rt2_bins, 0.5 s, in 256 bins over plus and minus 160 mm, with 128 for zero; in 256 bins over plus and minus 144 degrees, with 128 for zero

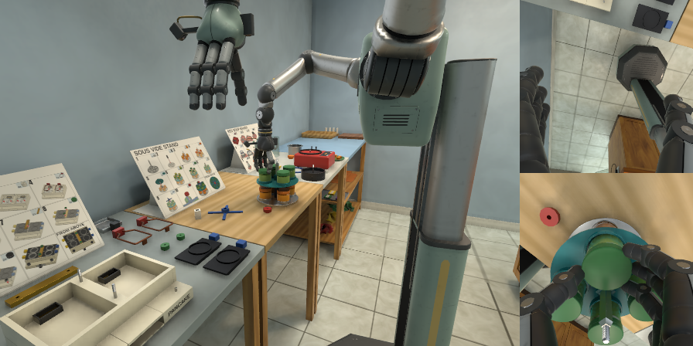R 497 -227 155, 1 -1 -100, 70 -71 1, 49, tips 0 -33 144, 23 26 146, 0 34 146, -23 23 146. L 367 424 461, 0 0 -100, 0 -100 0, 126, tips 0 76 145, 23 -74 147, 0 -74 147, -23 -74 147. Base. Camera 149 901 466, 30 -91 -27, -95 -31 -2

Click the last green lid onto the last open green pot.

0 128 128 120 128 128 128 186 128 128 128 128 128 128 128 128 128 128 128 128 128 128 128 128 128 128 0 128 128 128 128 128 128 128 128 128 128 128 128 128 128 128
